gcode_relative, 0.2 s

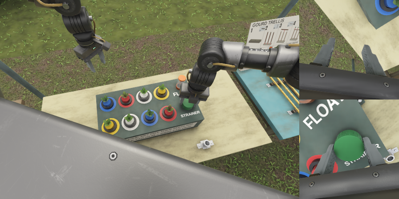R 465 -55 132, 0 0 -100, 14 -99 0, 53. L 469 381 236, 0 0 -100, -96 29 0, 53. Base. Camera 112 21 726, 46 15 -87, 31 -95 0

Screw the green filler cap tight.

T1 G91 G1 X0.0 Y0.0 Z0.0 A0.0 B0.0 C0.3 S67.7
